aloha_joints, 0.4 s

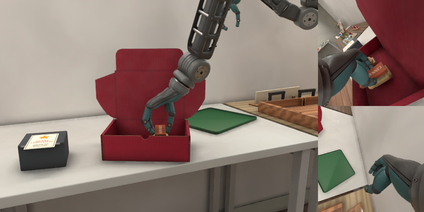R joints 6 13 -36 129 7 -105 21, 358 -61 1211, -24 -9 -97, 91 33 -26, 40, tips 15 19 124, 21 74 125, 4 75 125, -12 75 122. L joints -6 64 -59 73 -29 -27 139, 259 581 876, 0 0 -100, -79 -61 0, 29, tips 15 -22 124, 21 -66 125, 4 -66 126, -12 -65 122. Torso joints 690. Base. Camera -302 1226 1145, 64 -74 -22, -76 -66 -1
[-0.111, 1.124, -1.037, 1.266, -0.507, -0.476, 2.426, 0.30, 0.015, -0.022, 0.124, 0.021, -0.066, 0.125, 0.004, -0.066, 0.126, -0.012, -0.065, 0.122, 0.099, 0.222, -0.625, 2.259, 0.126, -1.833, 0.370, 0.42, 0.015, 0.019, 0.124, 0.021, 0.074, 0.125, 0.004, 0.075, 0.125, -0.012, 0.075, 0.122, 0.690, 0.000, 0.000, 0.000]

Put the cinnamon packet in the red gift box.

[-0.111, 1.091, -1.028, 1.224, -0.538, -0.467, 2.438, 0.36, 0.015, -0.018, 0.124, 0.021, -0.070, 0.126, 0.004, -0.070, 0.125, -0.012, -0.069, 0.121, 0.098, 0.222, -0.624, 2.259, 0.126, -1.832, 0.370, 0.42, 0.015, 0.018, 0.124, 0.021, 0.074, 0.125, 0.004, 0.075, 0.125, -0.012, 0.075, 0.122, 0.690, 0.000, 0.000, 0.000]
